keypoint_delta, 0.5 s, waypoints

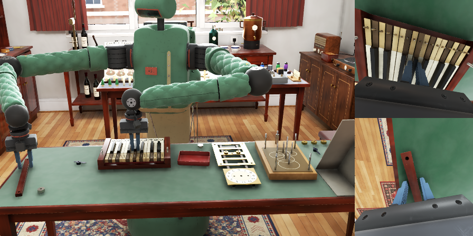R -618 670 1322, 0 100 0, 96 0 26, 32. L -183 632 1393, 0 100 0, -100 0 -4, 11. Base. Camera 1490, 0 34 94, 100 1 0

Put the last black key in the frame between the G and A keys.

R500502500531500509469500491 L500500500485500500515500500 B500499500
